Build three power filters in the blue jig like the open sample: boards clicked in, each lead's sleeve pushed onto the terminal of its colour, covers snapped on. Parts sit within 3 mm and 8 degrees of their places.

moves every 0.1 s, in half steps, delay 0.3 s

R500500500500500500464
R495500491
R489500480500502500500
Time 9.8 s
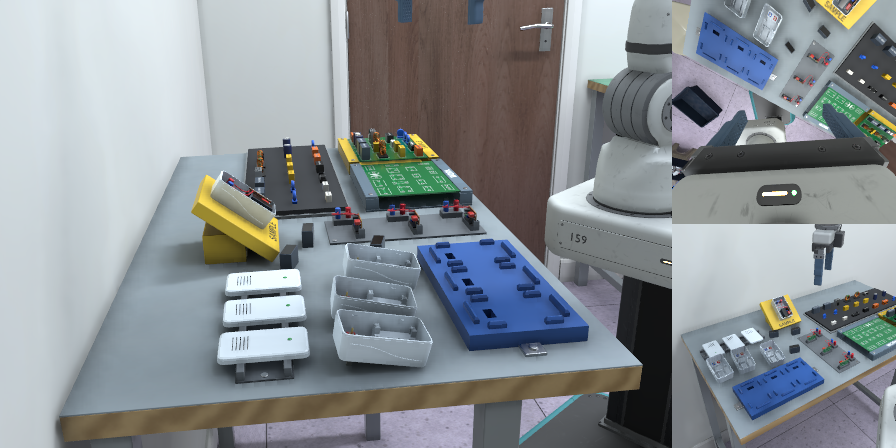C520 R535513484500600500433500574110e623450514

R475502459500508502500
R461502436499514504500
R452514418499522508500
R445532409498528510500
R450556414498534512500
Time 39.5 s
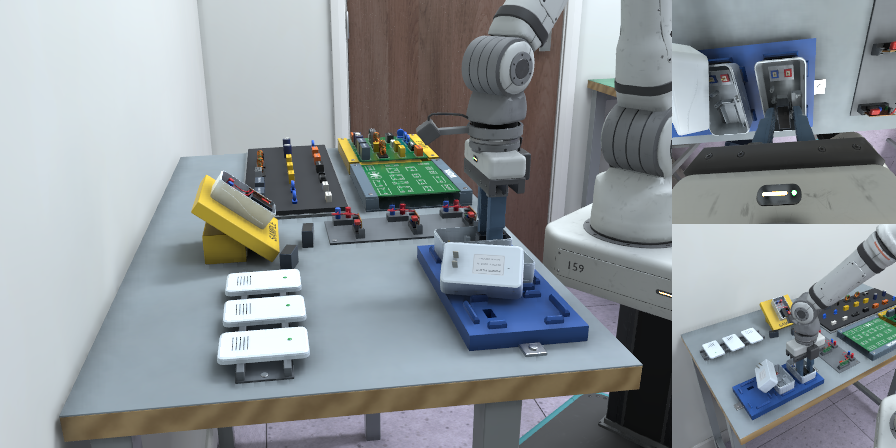C520 R550584462500600500490500599026e607464502

R445470523500476500500
R425484531500462500500
R418494536500452500500
R418500538500446500500
R423500535500444500500
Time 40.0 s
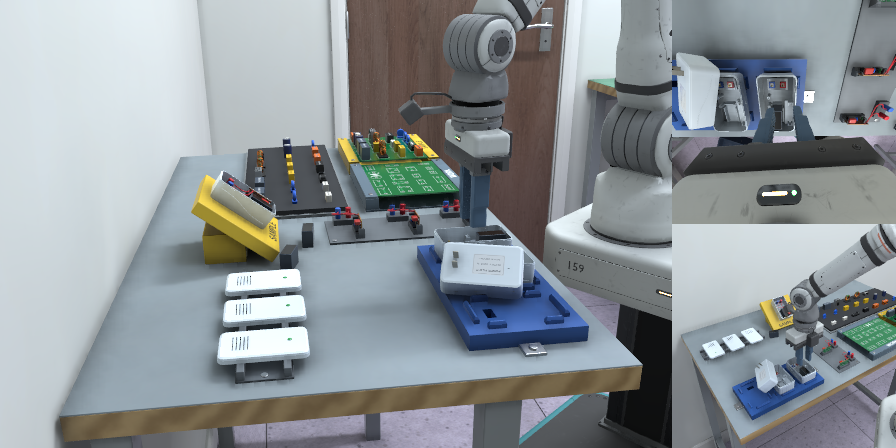C520 R541577466500600500474500597026e606464504

R425500533500442500500
R427500532500440500500
R427500532500440502500
R427500532500440502500
R427500534500442502500
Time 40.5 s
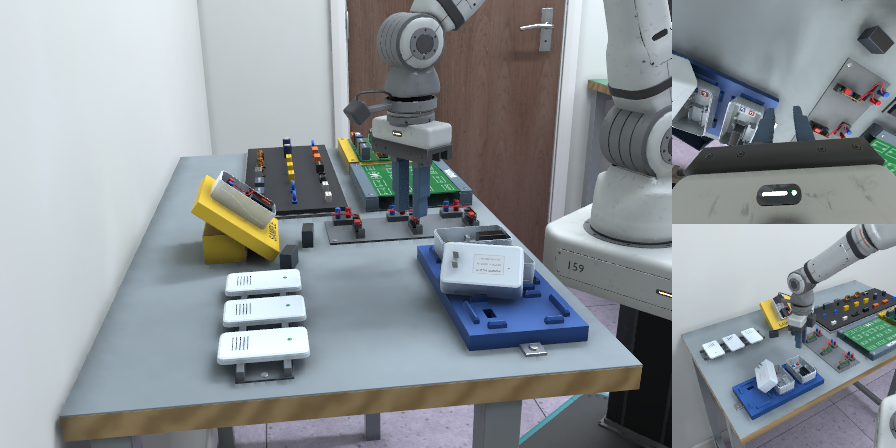C520 R521577475501600500432501573026e593468502

R425500533500442500500
R421500535500444500500
R421504535502448500500
R425508533500454502500
R438510528500464502500
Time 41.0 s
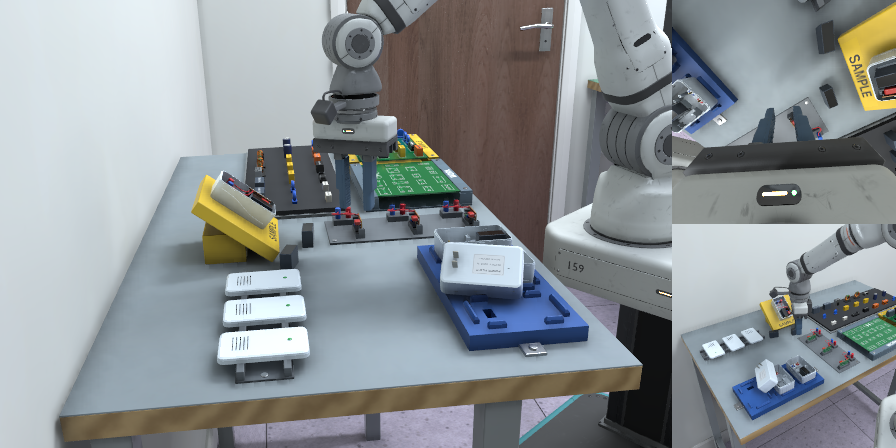C520 R502577483501600499405501530026e580473503

R456514521500478500500
R476514512502488500500
R489508504
R498502502500498502500
hold
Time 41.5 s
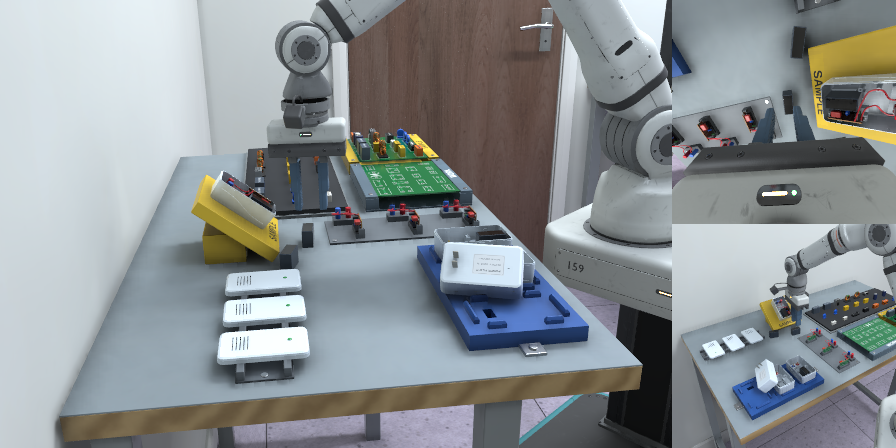C520 R488580489501600500400501503026e569479504

hold
R500518500500502500506
R498536500
R498550500
R500546500
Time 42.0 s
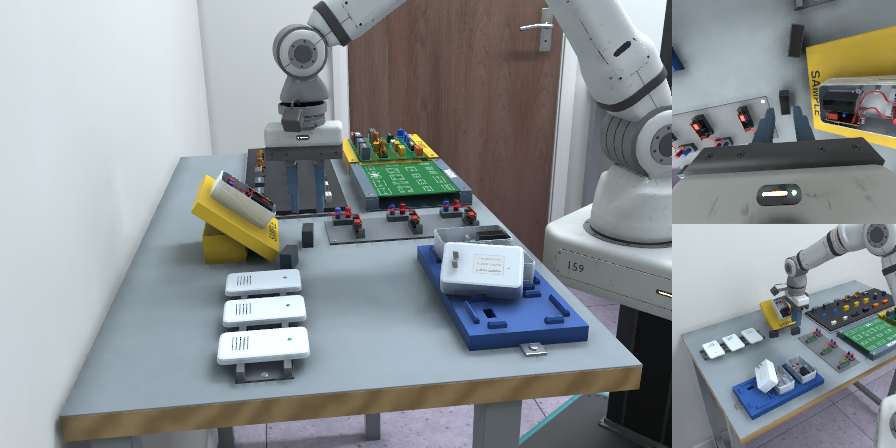C520 R487580490500600500400500502026e569479504

R502528500
R500510500
hold
hold
R500500500500500500478
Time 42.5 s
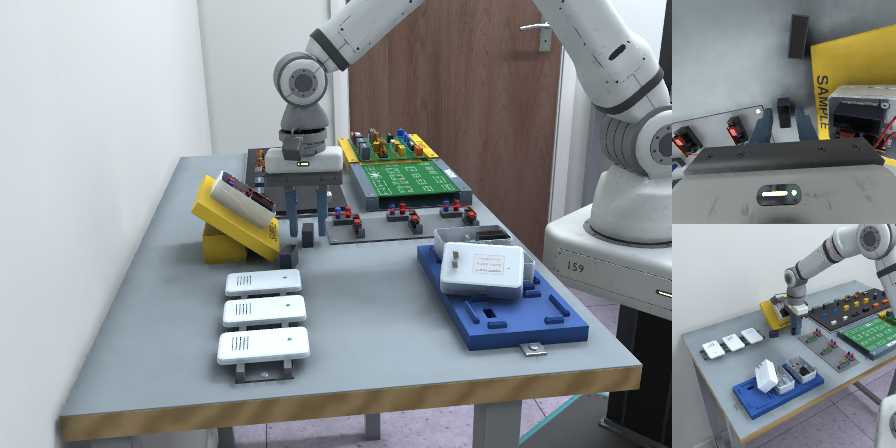C520 R487590489500600500400500503032e564482503

hold
hold
hold
hold
hold
R500496500500500500494
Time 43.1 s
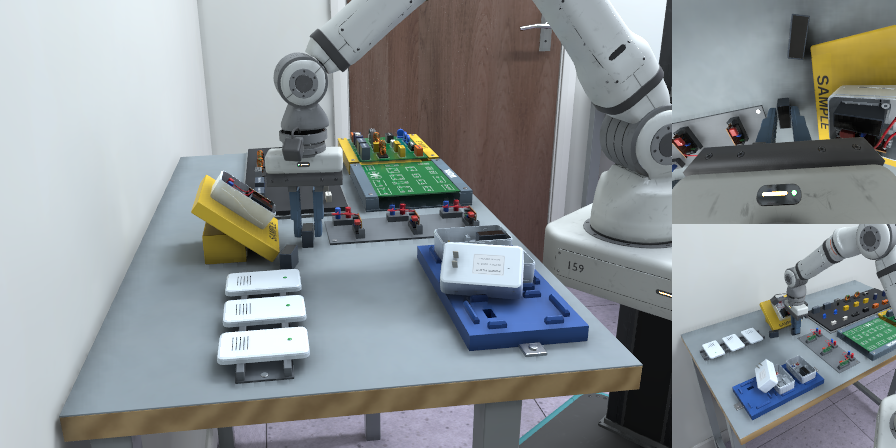C520 R487590489500600500400500503017e564482503

R500484500
R500468498500502500500
R507444495500510500500
R514426488500520500500
R535428472500530500500
R559444456500538500500
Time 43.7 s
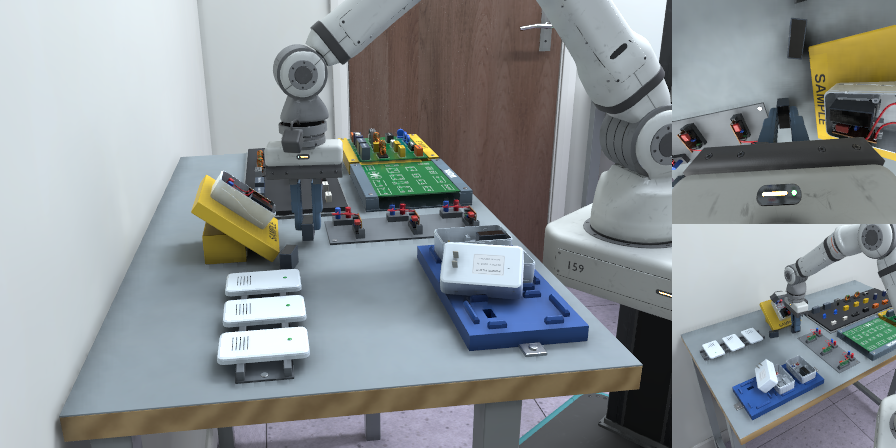C520 R487584489500600500400500505016e567480504

R575468444500544500500
R577486443500548500500
R575498442500550498500
R575500442500552498500
R575500444500554500500
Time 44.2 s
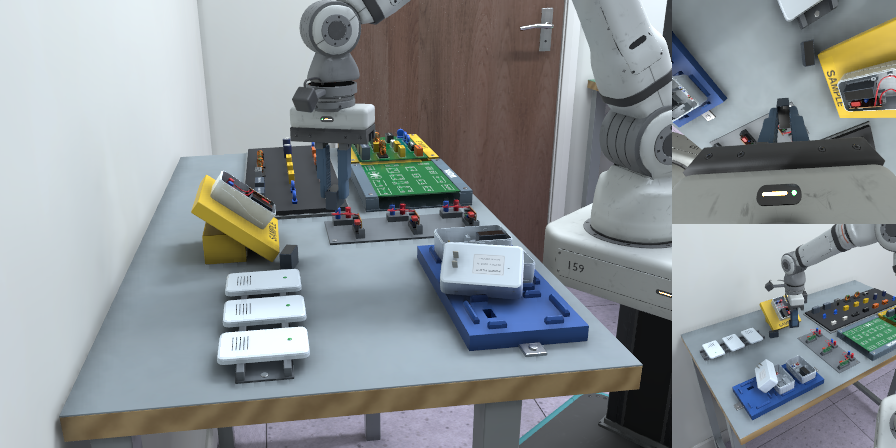C520 R502572478499600500408499538016e582472502

R575500444498554500500
R573500444498552500500
R573498444500552500500
R575498442500552500500
R577498443498552500500
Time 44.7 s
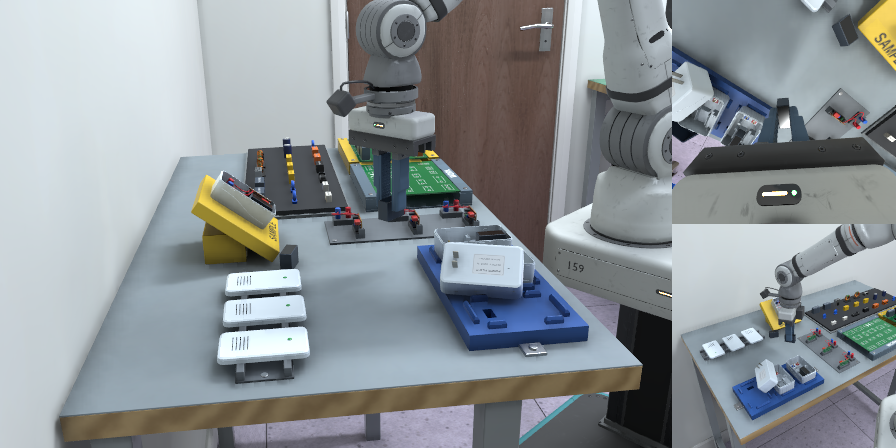C520 R519572465500600500431500572016e591469500

R578500441498550500500
R580500439500546498500
R575504442500540498500
R568508449498532500500
R547514464498522500500
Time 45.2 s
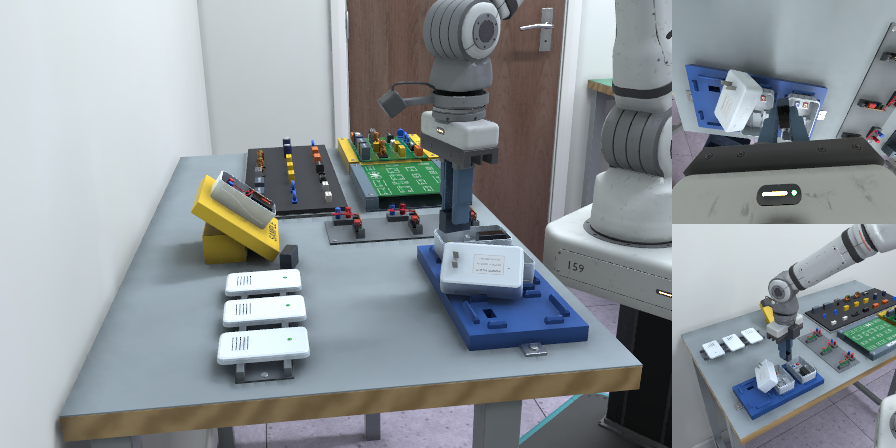C520 R541572449499600500473499596016e603466498

R528516479500512500500
R512512492
hold
R502500500
hold
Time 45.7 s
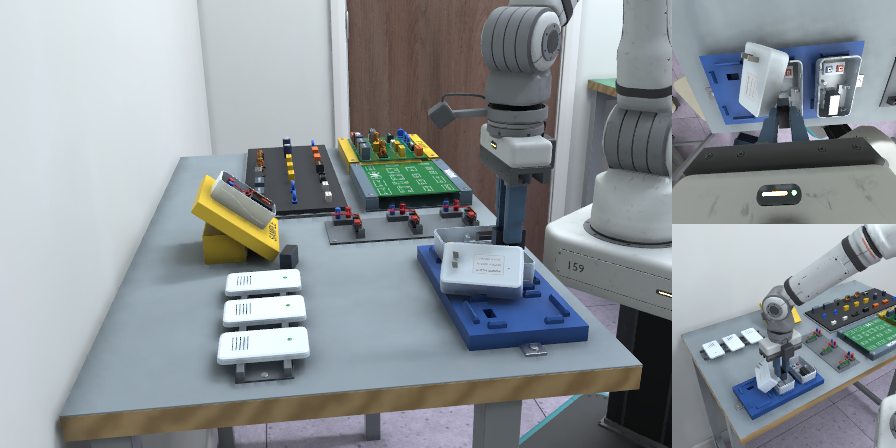C520 R551575441500600501490499599016e606466496

R500502500
R502514502
R504526503500502500500
R502536500
R500536500
R500534500
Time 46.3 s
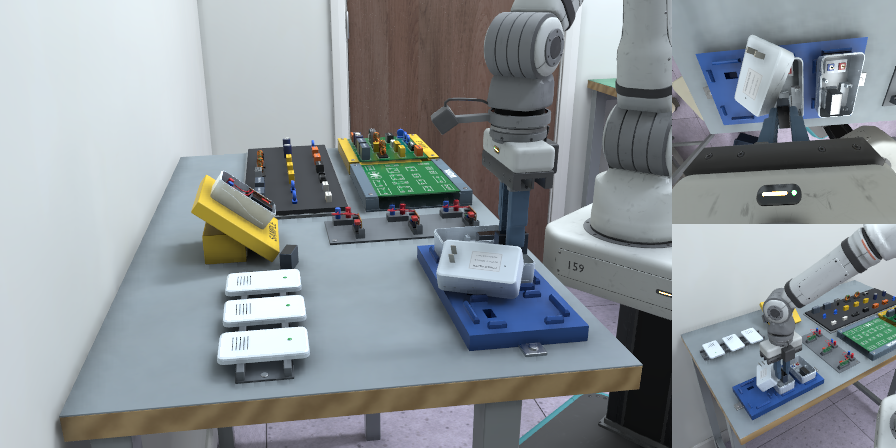C520 R552578442500600500490500600016e605466495

R498536500
R498534498502500498500
hold
hold
R500508498
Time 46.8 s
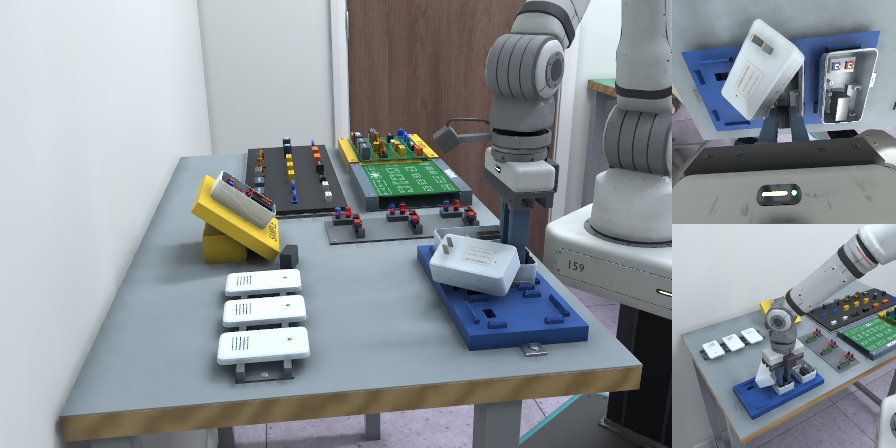C520 R552583442499600501491499600016e603467493

R501500496500504498500
R501494494
R501488494498504500500
R501488496
hold
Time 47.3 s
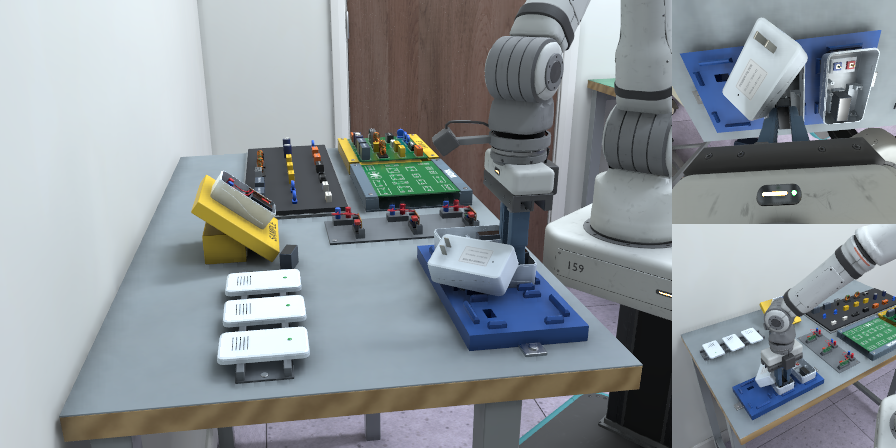C520 R553583441500600501492499600016e603467493

hold
hold
hold
R500506500
R500514500
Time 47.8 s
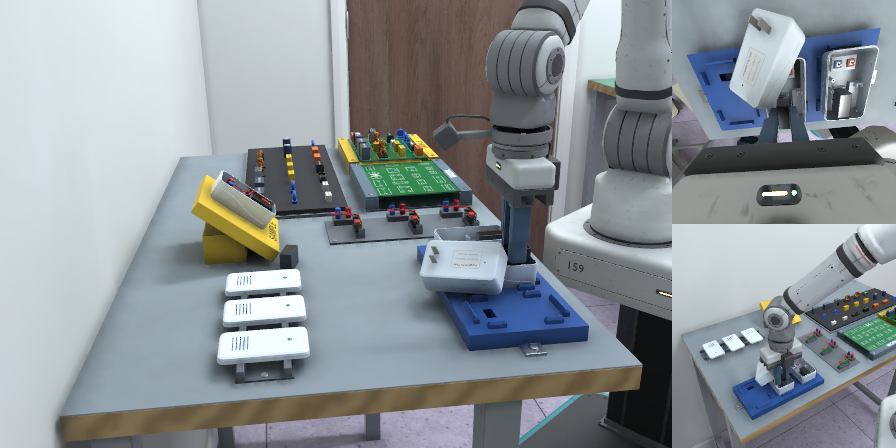C520 R553581441500600500493500600016e604466494

R502520500
R502518500
R500512500
hold
hold
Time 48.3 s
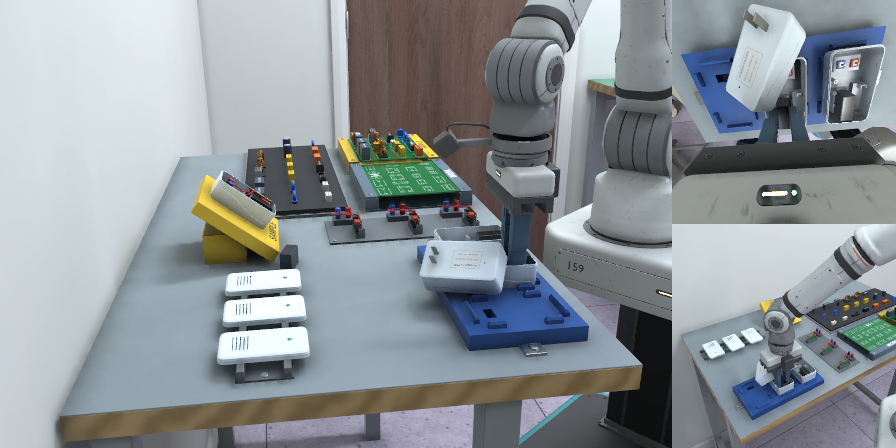C520 R553584441500600500493500600016e603467492

R500502500500500500510
R500502500500500500505
hold
hold
R500494500
R500482500
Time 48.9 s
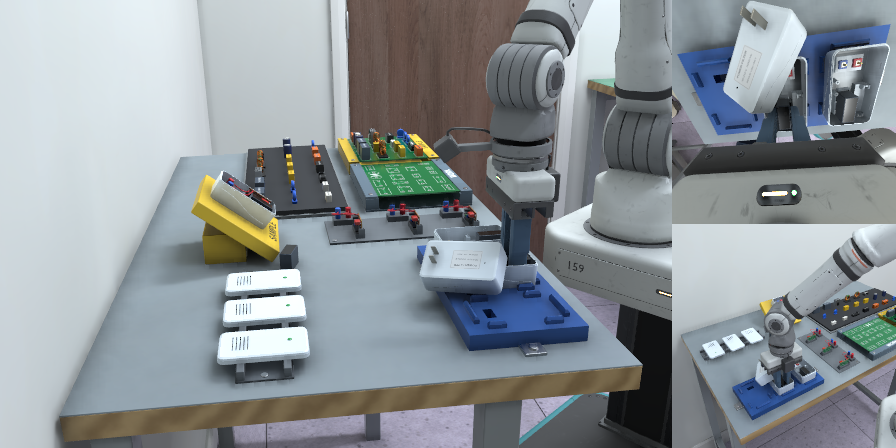C520 R553585441500600500493500600026e602467492

R500470500
R500460500
R498448500
R500438500
R500440500
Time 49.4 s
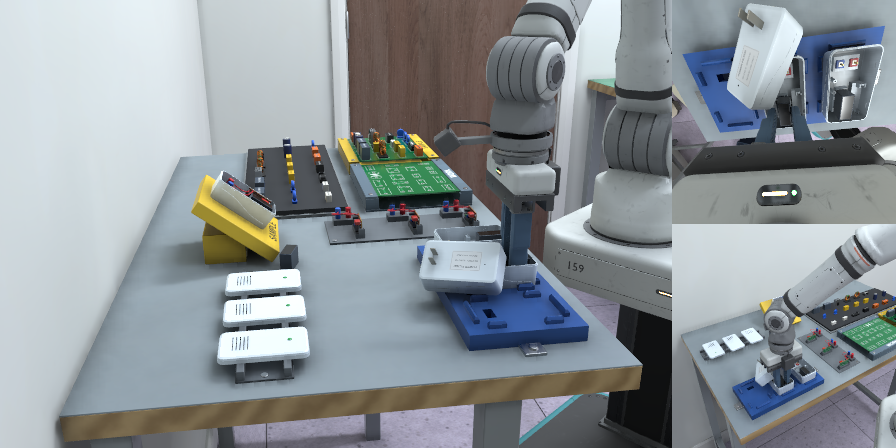C520 R553581441500600500493500600021e605466494

R500454500
R498472500
R500488500
hold
hold
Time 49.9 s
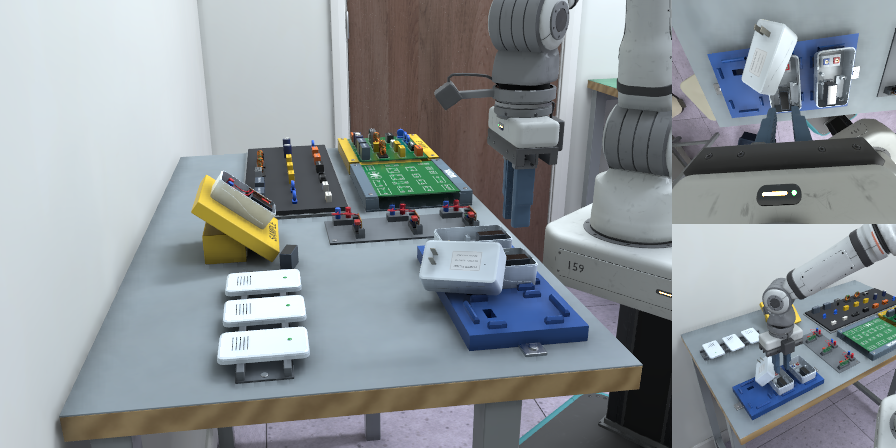C520 R553568441500600500493500600021e609464499

hold
R494500499500494500540
R488500498498486502540
R482502499493474503540
R478500498489464504540
R474500497485452505540
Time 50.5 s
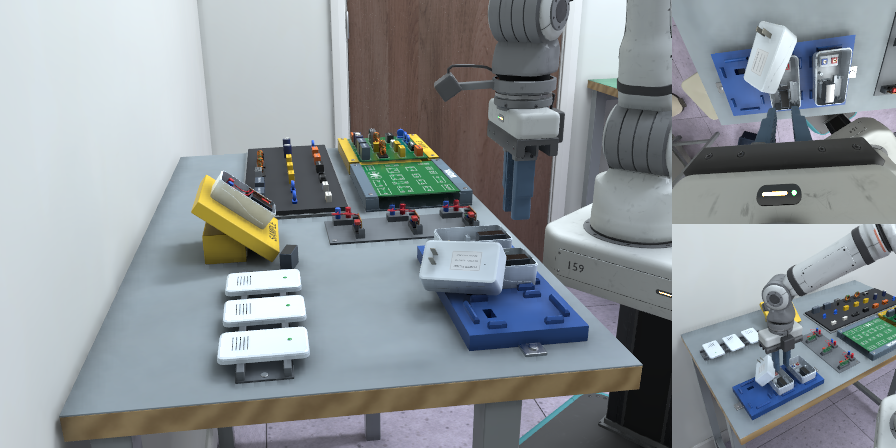C520 R552567441500600500490500600021e609464499

R472500495484444507540
R474500497484440509540
R474500497484438511540
R472500497483438513540
R472500495485440516500
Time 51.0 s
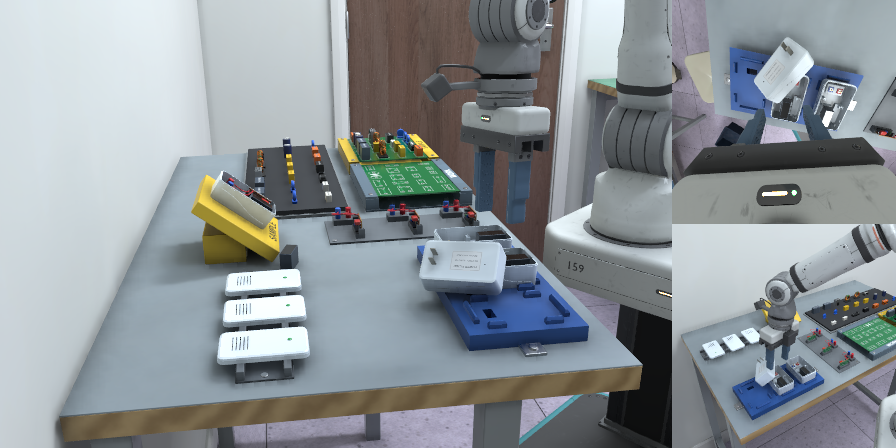C520 R546567440498599488453509588063e608464501

R472500497487448516500
R476500498489456514500
R480500498492470511500
R486500498495480507500
R492498499
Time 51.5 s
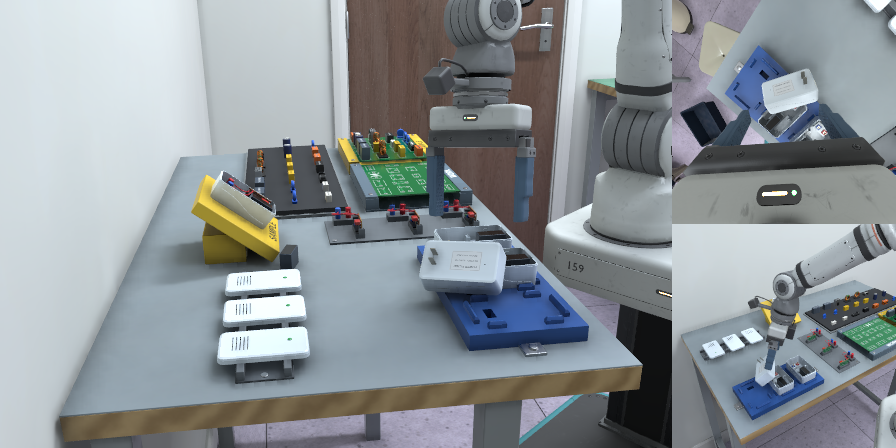C520 R539567439495596473416511553107e607464502

hold
hold
hold
R500512498498500502500
R499524494
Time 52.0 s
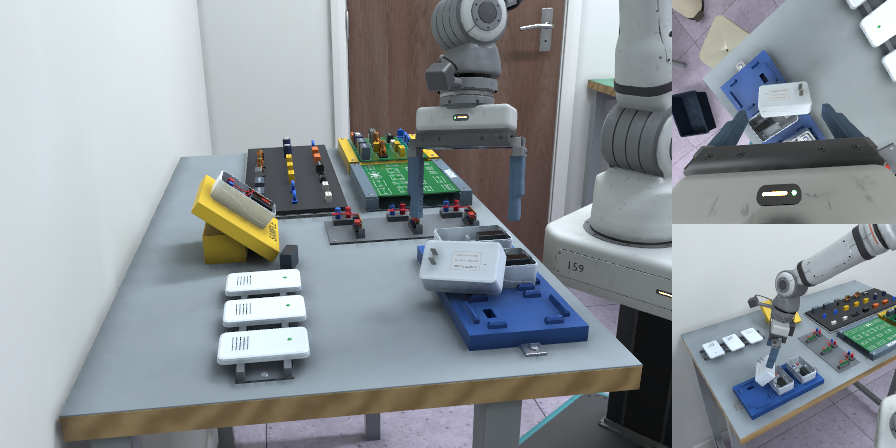C520 R537567438495595470410509542108e606465502

R496542489494500501500
R495552483492500499500
R497550485
R499540486
R500530488500500502500
R499524492
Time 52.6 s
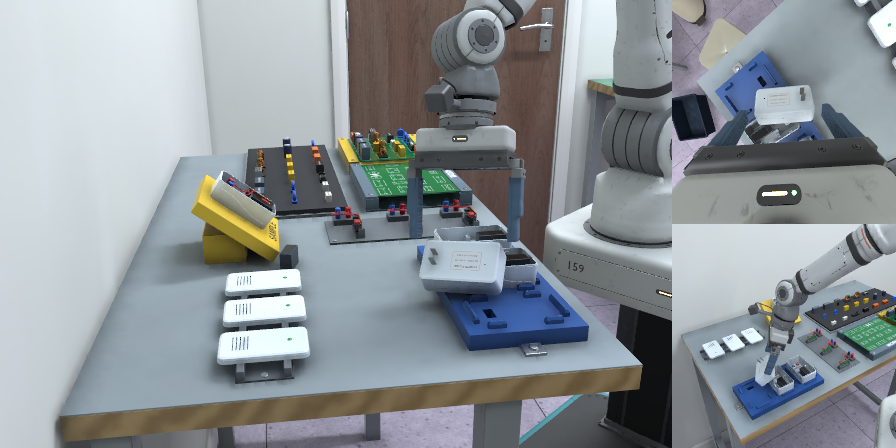C520 R536575436495594466409510541108e602466499

R499514496
hold
hold
hold
R500498500500500500482
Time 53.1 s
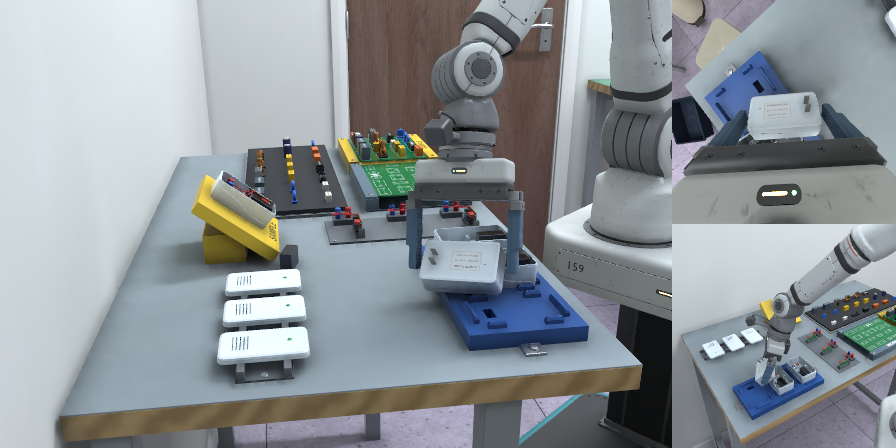C520 R536582433494594465409510541108e597468495

hold
R500500500
hold
hold
hold
R500494500
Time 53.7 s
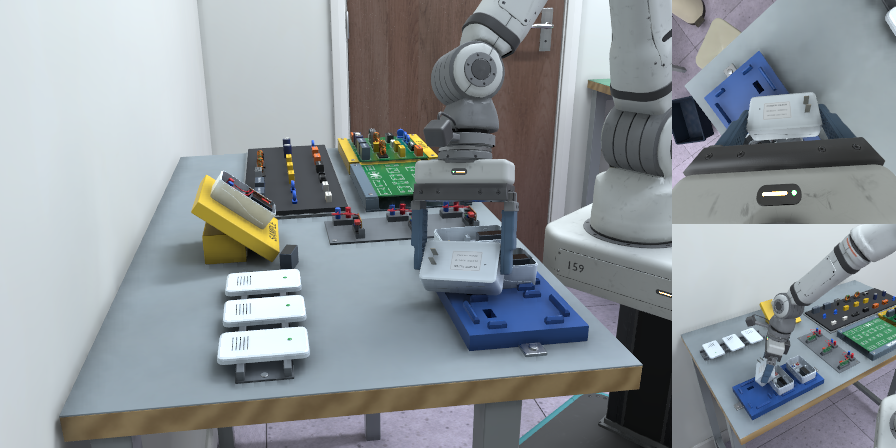C520 R536582433494594465409510541094e597468495

R500482500
R500466500
R500454500
R491458496506496501500
R473472489520488503500
R456494482534480504500
R451514481548474504500
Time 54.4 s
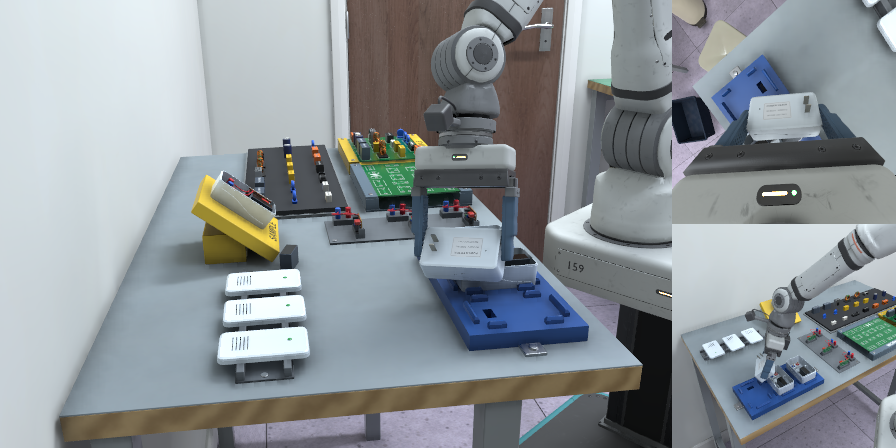C520 R536576433494594465409510541094e600467497

R450524485554470504500
R451526487557468500500
R453524490557466498500
R453524490558466494500
R455522488554470493500
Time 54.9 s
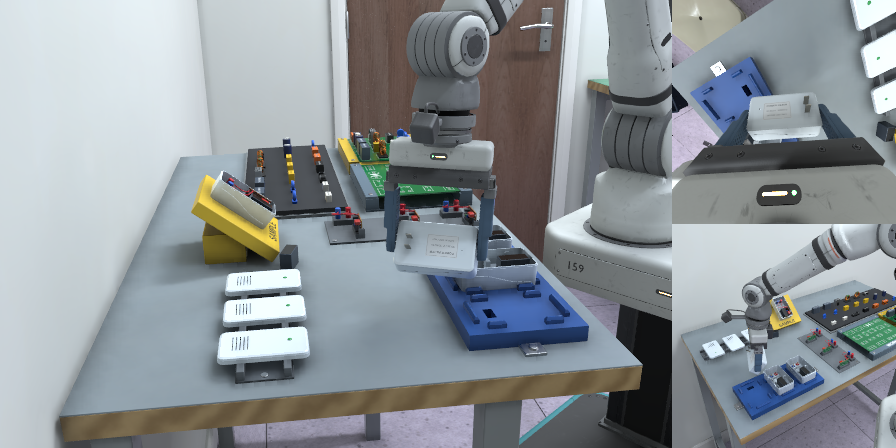C520 R525576430495600500403495522094e587475481

R456522486546476492500
R464518487536482492500
R471514491523488494500
R483508495513492496500
hold
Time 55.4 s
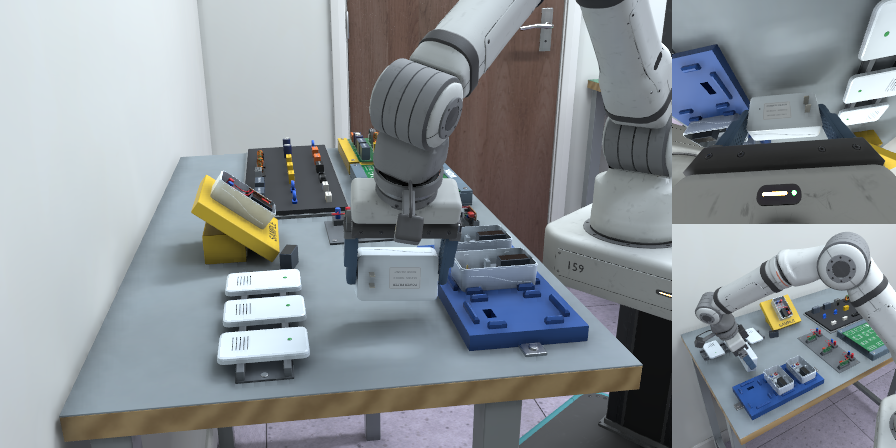C520 R513582427495590543400497495094e574493461

hold
R500500500
R500500500
R500504500
R500512500498500500500
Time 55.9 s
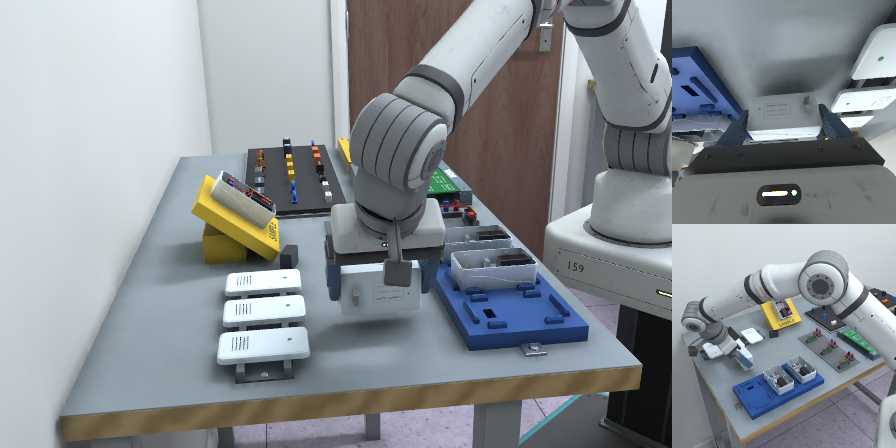C520 R510583425495586550401500490094e572497458

R500520500
R500522500498500500500
R500520500498500500500
R500516500
R500510500
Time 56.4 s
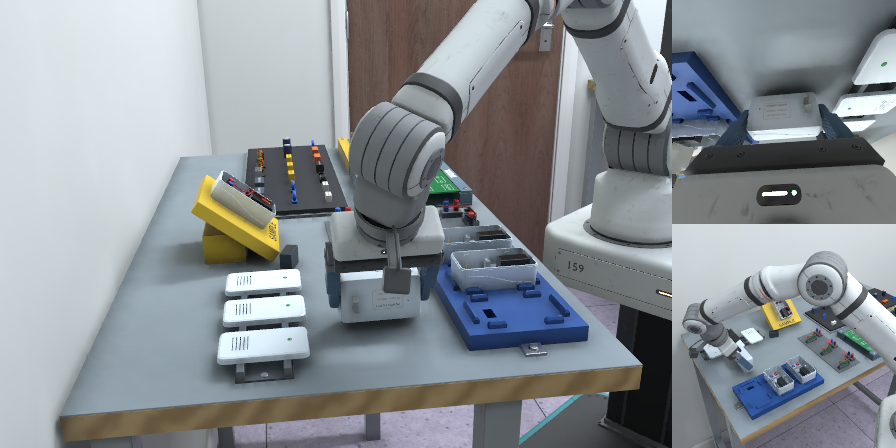C520 R510587425495587549401500490094e571498458

hold
hold
R500500500500500500500
hold
hold
hold
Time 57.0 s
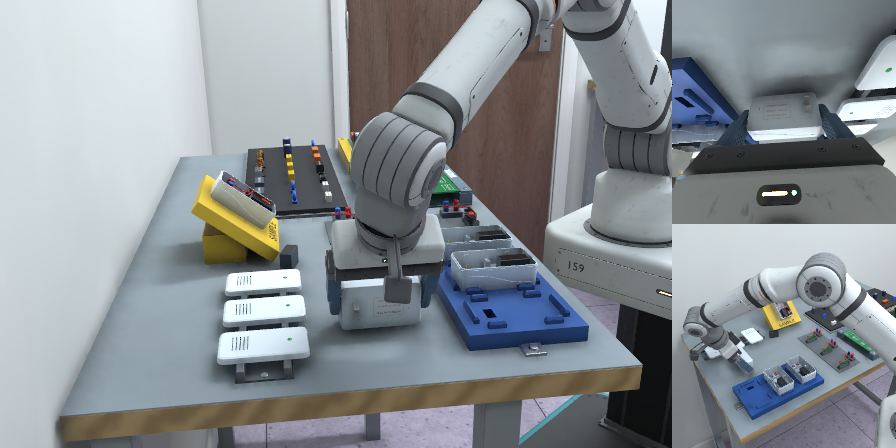C520 R510588425495587550401500490094e571499457

hold
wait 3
R500500500500500500514
hold
hold
hold
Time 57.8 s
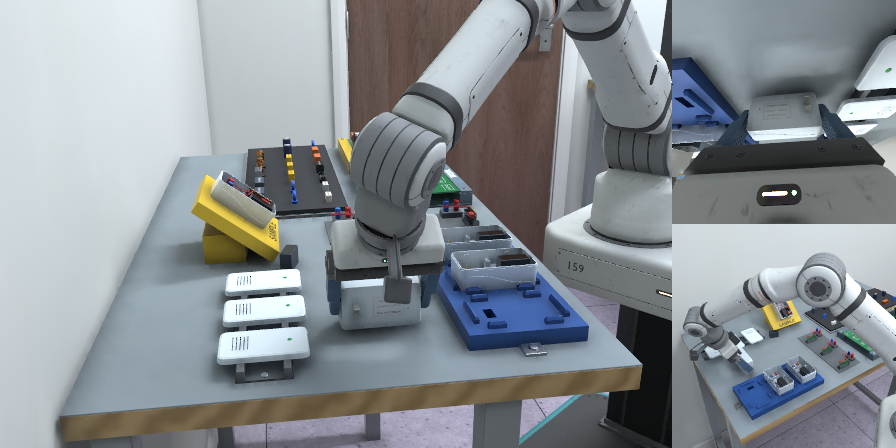C520 R510588425495587550401500490094e571498458

R500500502498500500500
R500506502490500498500
R501510504478500498500
R501510504464500498500
R501504504450500495500
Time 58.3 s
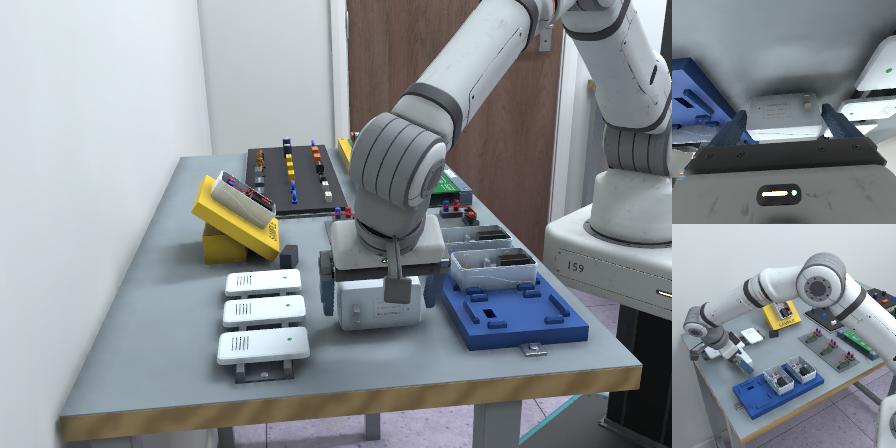C520 R510588425495587549401500490108e571498458

R500502500438500493500
R500502498430500492500
R503500496428502493500
R503496496426502493500
R500494498428502493500
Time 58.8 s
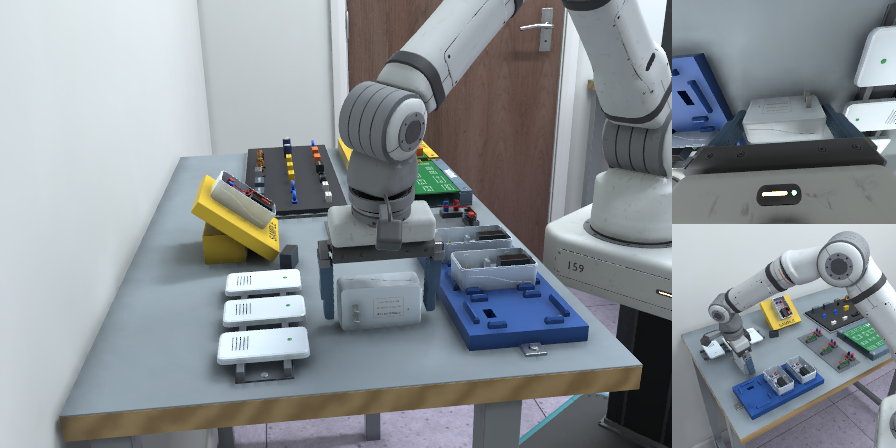C520 R510590426500600505401500489108e573486473

R500494500430500494500
R500492502434500492500
R500490502442500494500
R498492502458500497500
R500494502474500499500
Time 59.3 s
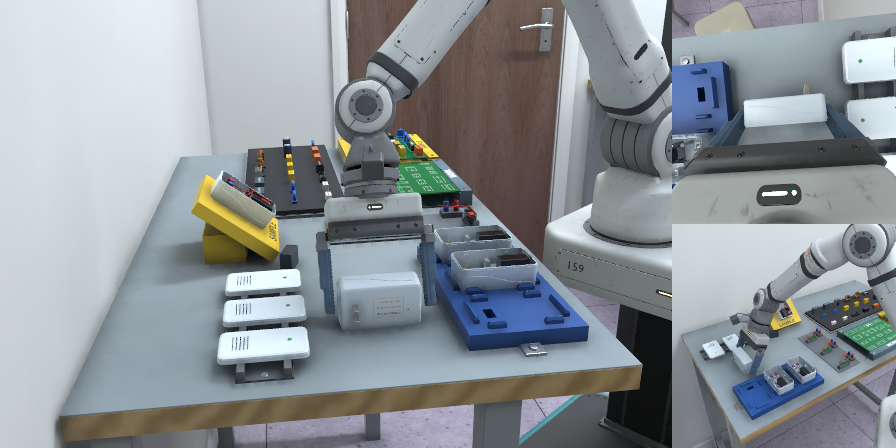C520 R511589425506584447401500490108e572481488

R500496500488500500500
R500498500
hold
hold
R500500500500500500483
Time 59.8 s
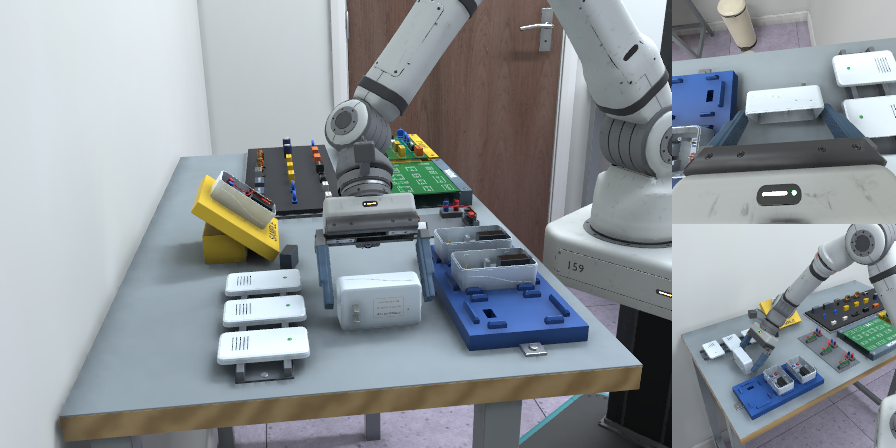C520 R510588426507571430401500490108e568482492

hold
hold
hold
hold
hold
R500496500500500500496
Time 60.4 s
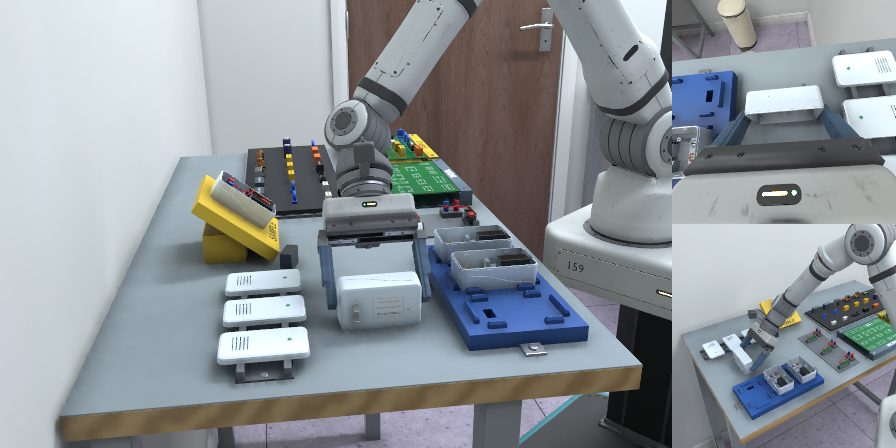C520 R510588426507571430401500490095e568482492

R500486500
R500470500
R500452502506500499500
R504442501516500501500
R517442497534500502500
R532450493548498504500
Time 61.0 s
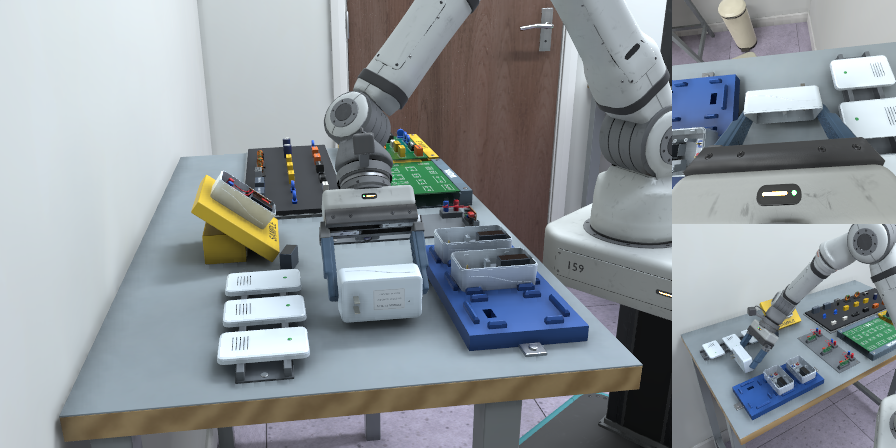C520 R510582426507572431401500490094e571480493

R542468491556498506500
R548486490560500507500
R553500489562500507500
R552504491562500507500
R550508493564500505500
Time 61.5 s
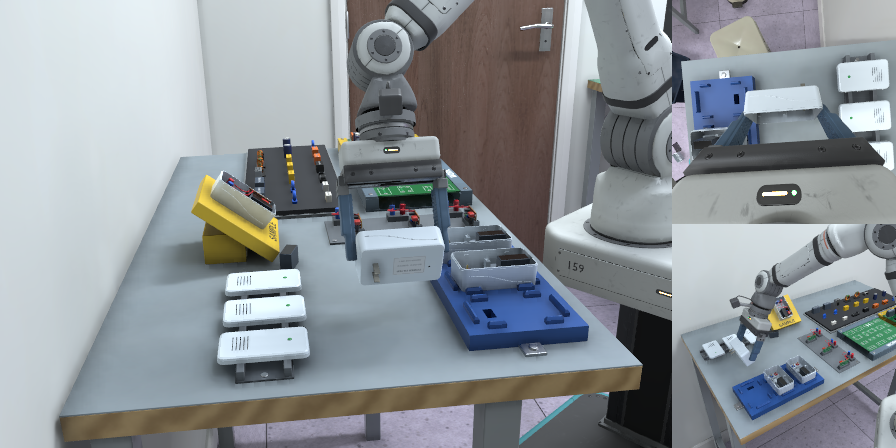C520 R517573425505591460401500489094e583474491

R548508494564500505500
R548506492564500507500
R552504493562500507500
R555502489562500505500
R555502487560500505500
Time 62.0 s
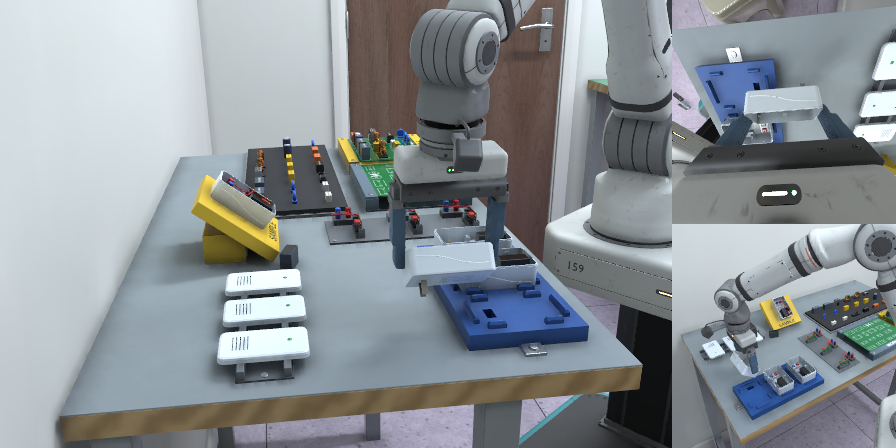C520 R530574423499599514401500490094e588476478

R553502485552500505500
R551500487542500503500
R541500489528500503500
R528500493516500501500
R513500498508500499500
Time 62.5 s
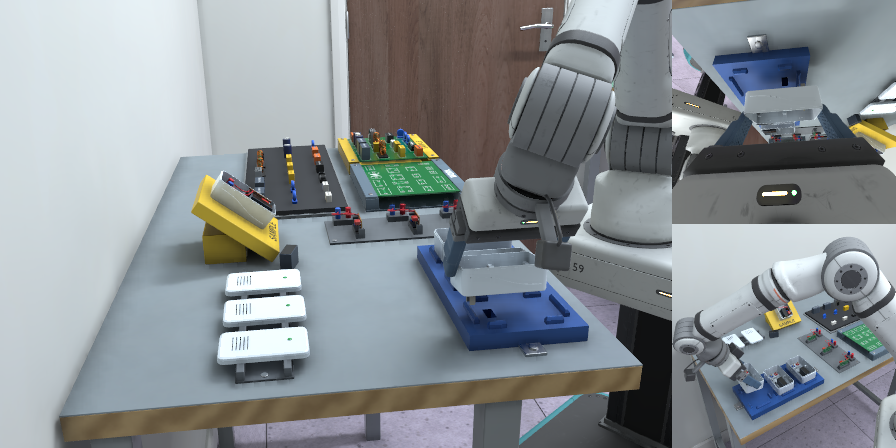C520 R545574419493578562401500490094e590488455

hold
hold
R500500500
R502500502
R500506510
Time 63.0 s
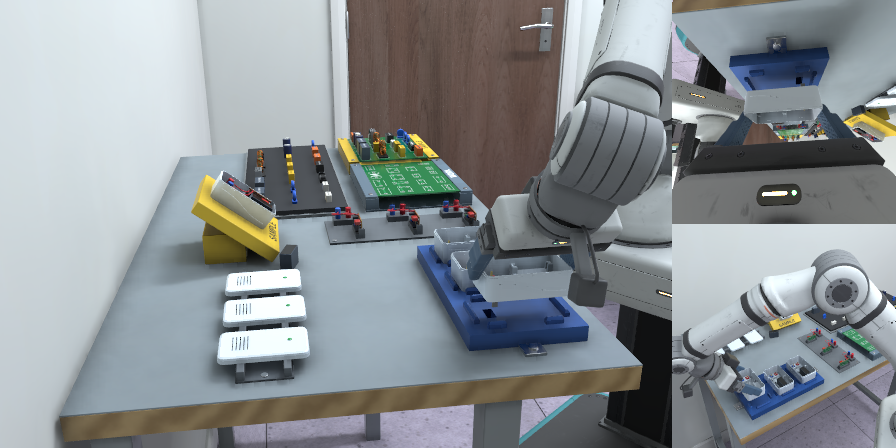C520 R549574418493573568401500490094e591491452

R501512518500502500500
R499520518502502500500
R500524510
R501524504
R502522502
R500520500
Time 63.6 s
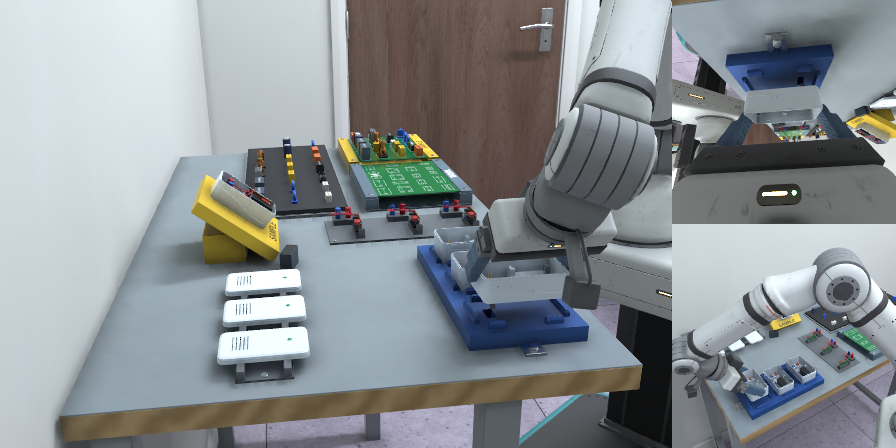C520 R549577421493572569400500491094e591491452

R500516500
R500510500
hold
R500500500
hold
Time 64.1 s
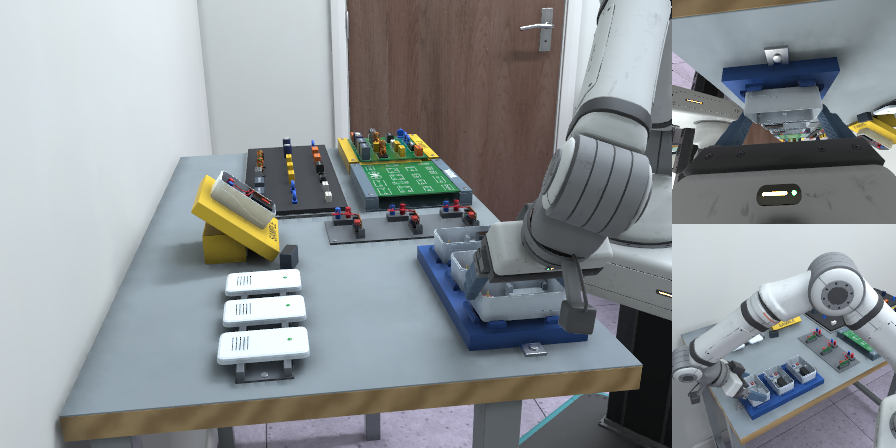C520 R549583422493572569400500491094e590492451

R500498500500500500513
hold
hold
hold
R500498500
R500490500
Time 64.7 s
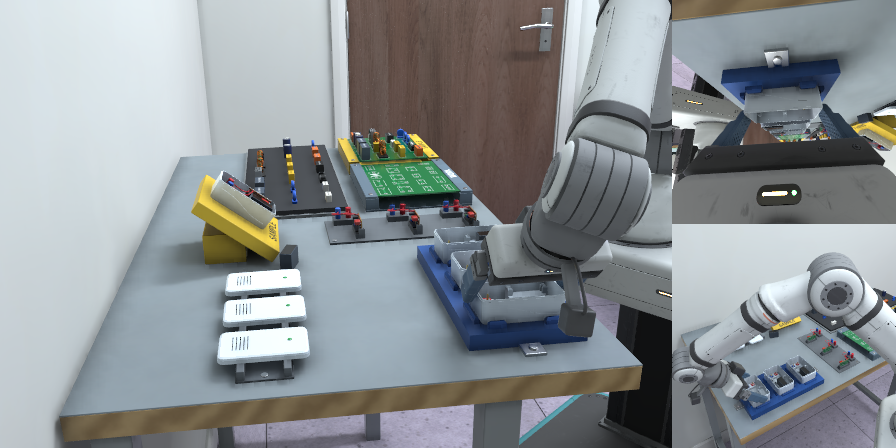C520 R549583422493572569400500491107e590492451

R500476500
R500458500
R500450500
R500456500
R500470502
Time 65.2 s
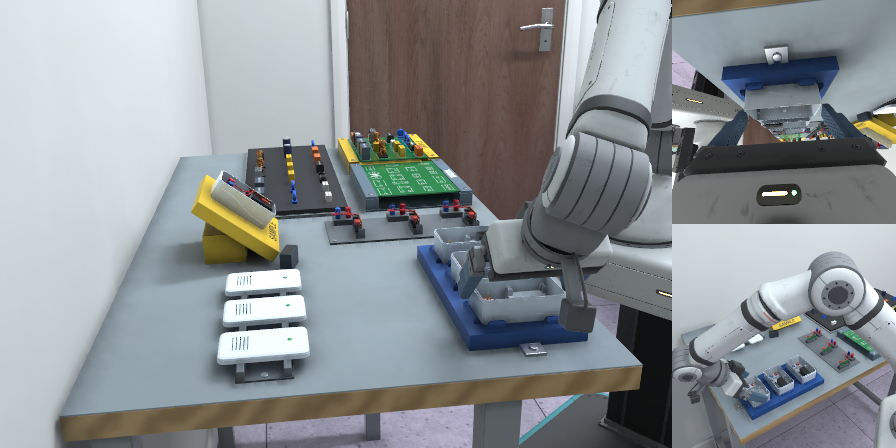C520 R549581421493572569400500491107e590492451

R500484500
hold
hold
hold
R488500508498500500460
